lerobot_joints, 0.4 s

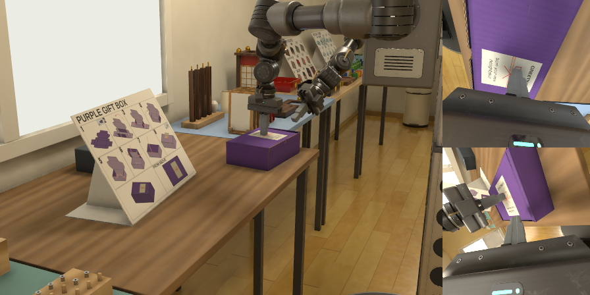R joints 69 67 -121 129 4 -14 -35, 390 -202 124, 39 71 -59, -28 -51 -81, 0. L joints 89 -22 -119 66 -63 9 79, 478 -114 89, 3 -1 -100, 98 -20 3, 0. Torso joints 769. Base. Camera -27 1624 546, 34 -90 -27, -93 -36 0
{"right_j1.pos": 68.7, "right_j2.pos": 66.6, "right_j3.pos": -120.8, "right_j4.pos": 129.2, "right_j5.pos": 4.1, "right_j6.pos": -14.2, "right_j7.pos": -35.1, "right_grip.pos": 0, "left_j1.pos": 88.7, "left_j2.pos": -21.8, "left_j3.pos": -119.4, "left_j4.pos": 65.5, "left_j5.pos": -62.5, "left_j6.pos": 9.0, "left_j7.pos": 78.7, "left_grip.pos": 0, "t1.pos": 768.6, "forward.pos": 0.0, "left.pos": 0.0, "turn_left.pos": 0.0}

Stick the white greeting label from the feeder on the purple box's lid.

{"right_j1.pos": 65.3, "right_j2.pos": 63.3, "right_j3.pos": -120.1, "right_j4.pos": 121.9, "right_j5.pos": 6.4, "right_j6.pos": -10.3, "right_j7.pos": -35.4, "right_grip.pos": 0, "left_j1.pos": 88.4, "left_j2.pos": -21.8, "left_j3.pos": -119.6, "left_j4.pos": 65.4, "left_j5.pos": -62.4, "left_j6.pos": 8.9, "left_j7.pos": 78.6, "left_grip.pos": 0, "t1.pos": 768.4, "forward.pos": -0.1, "left.pos": 0.0, "turn_left.pos": 0.0}
